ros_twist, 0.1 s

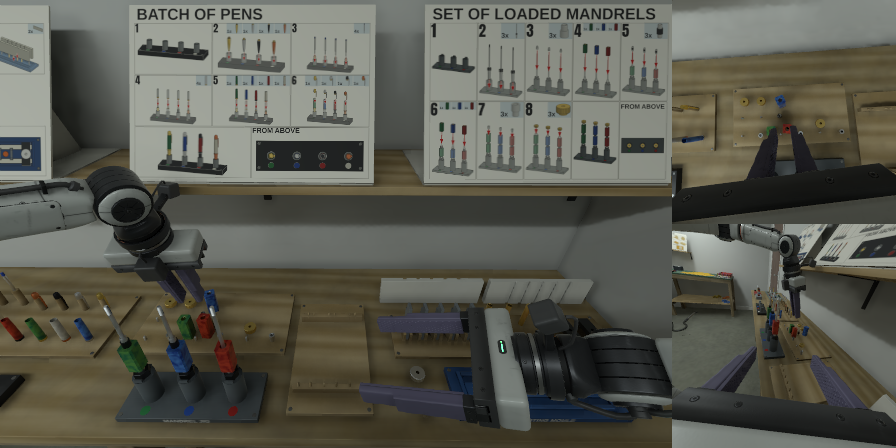R 422 -35 1000, 23 91 -34, 97 -25 0, 100. L 559 318 955, 30 4 -95, 15 -99 0, 24. Base. Head 4 31. Camera 160 6 1367, 85 6 -52, 7 -100 0

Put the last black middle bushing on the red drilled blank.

right_twist: {linear: {x: 0.000, y: 0.000, z: 0.000}, angular: {x: 0.00, y: 0.00, z: 0.00}}
right_gripper: {position: 0.100}
left_twist: {linear: {x: 0.112, y: 0.044, z: -0.124}, angular: {x: -0.01, y: 0.07, z: 0.12}}
left_gripper: {position: 0.024}
cmd_vel: {linear: {x: 0.000, y: 0.000}, angular: {z: 0.00}}
head: {pan: 0.00, tilt: 0.00}
